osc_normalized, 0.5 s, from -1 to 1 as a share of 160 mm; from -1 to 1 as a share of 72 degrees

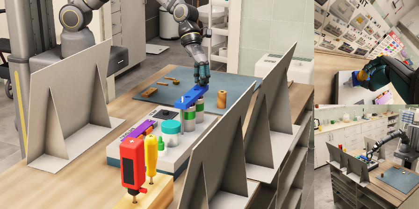R 622 -154 178, 0 0 -100, 68 -73 0, 16, tips 6 25 104, 21 56 106, 5 52 104. Base. Camera 1119 -1451 689, -41 82 -39, 90 44 -1

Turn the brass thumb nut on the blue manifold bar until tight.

[0.001, 0.002, 0.000, 0.000, 0.000, 0.000, 0.23, 0.004, -0.082, 0.004, 0.003, 0.057, 0.006, -0.001, 0.068, 0.010, 0.000, 0.000, 0.000]
